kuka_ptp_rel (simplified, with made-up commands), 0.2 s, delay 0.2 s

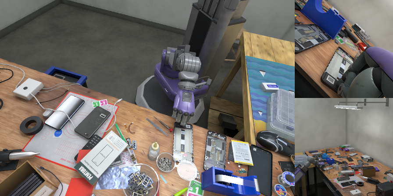R joints -59 124 26 -1 -71 1, 344 504 17, 15 24 -96, 52 81 28, 0, tips 22 45 80, 18 50 119, 6 36 87, -8 31 78, -20 32 71. Torso joints 146. Camera 661 742 601, -32 -54 -78, -90 42 8

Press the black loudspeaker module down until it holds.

PTP_REL {A1 0.08, A2 2.56, A3 -8.7, A4 0.12, A5 3.24, A6 0.09}
